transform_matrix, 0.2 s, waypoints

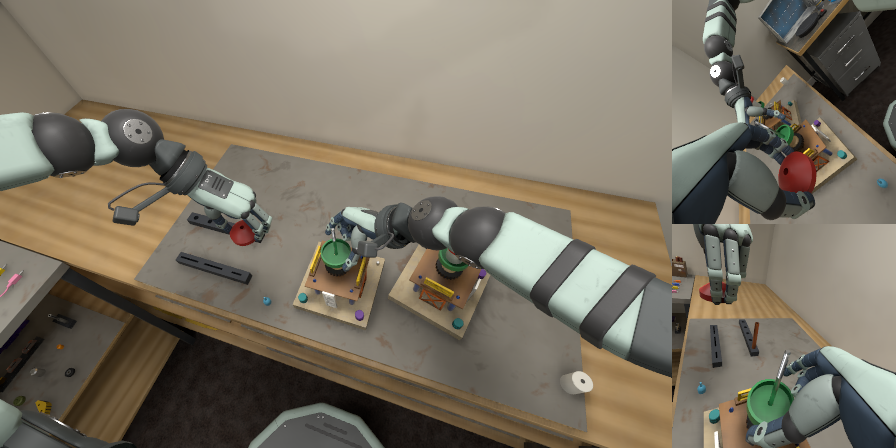R 470 32 186, -37 41 -83, 74 67 0, 46, tips 12 -1 104, 12 79 106, 5 37 62, -8 34 55. L 423 174 248, 0 0 -100, -14 99 0, 42, tips 12 -9 104, 20 -63 105, 5 -64 105, -8 -36 46. Base. Camera 219 -87 675, 50 23 -83, 32 -94 -7
right matrix: -0.558 0.744 -0.368 0.470 0.618 0.668 0.414 0.032 0.554 0.004 -0.833 0.186; gripper: 0.046; thumb: 0.012 -0.001 0.104; index: 0.012 0.079 0.106; middle: 0.005 0.037 0.062; ring: -0.008 0.034 0.055
left matrix: -0.990 -0.143 0.000 0.423 -0.143 0.990 -0.005 0.174 0.001 -0.005 -1.000 0.248; gripper: 0.042; thumb: 0.012 -0.009 0.104; index: 0.020 -0.063 0.105; middle: 0.005 -0.064 0.105; ring: -0.008 -0.036 0.046
base: 0.000 0.000 0.000

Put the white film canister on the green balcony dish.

right matrix: -0.534 0.773 -0.343 0.474 0.642 0.635 0.430 0.019 0.550 0.009 -0.835 0.203; thumb: 0.012 0.000 0.104; middle: 0.005 0.037 0.063; ring: -0.008 0.034 0.056
left gripper: 0.027; thumb: 0.012 -0.022 0.103; index: 0.020 -0.058 0.105; middle: 0.005 -0.057 0.104; ring: -0.008 -0.037 0.046
